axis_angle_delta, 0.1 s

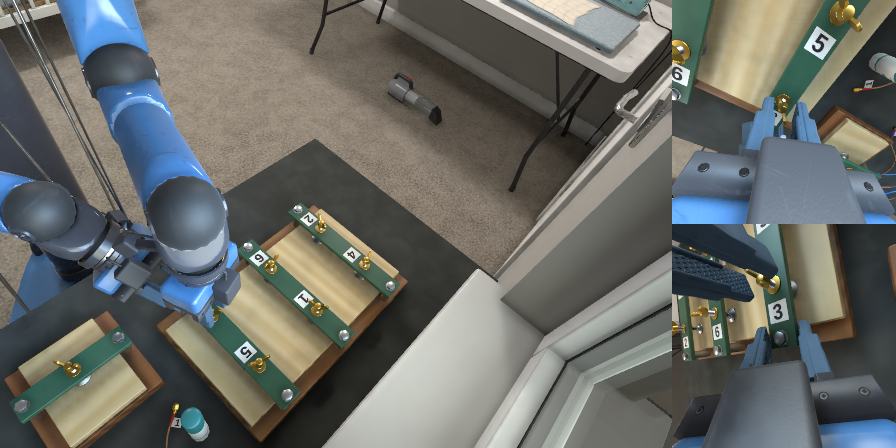R 502 123 912, 53 49 -69, 14 -86 -50, 33. L 563 134 950, 1 0 -100, 48 -88 1, 23. Base. Camera 823 53 1521, -39 46 -80, 62 77 14

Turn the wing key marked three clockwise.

right position: 0.0 0.0 0.0; rotation: -0.99 -0.11 0.08 0.3; gripper: 2.4
left position: 0.0 0.0 0.0; rotation: 0.02 0.01 -1.00 29.0; gripper: 0.0
base: 0.0 0.0 0.0
